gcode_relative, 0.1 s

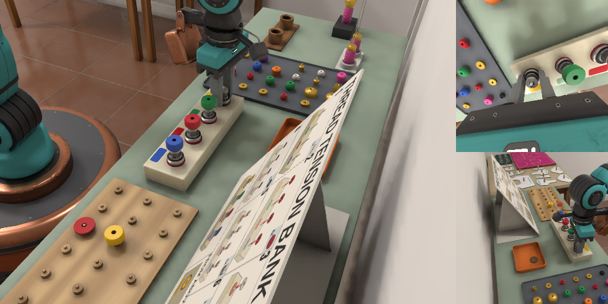R 595 271 50, 0 0 -100, 23 -97 0, 28. Camera 1079 -226 536, -50 54 -68, 72 70 2

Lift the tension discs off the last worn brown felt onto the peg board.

G91 G1 X0.0 Y0.5 Z6.9 A0.0 B0.0 C0.0 S20.2
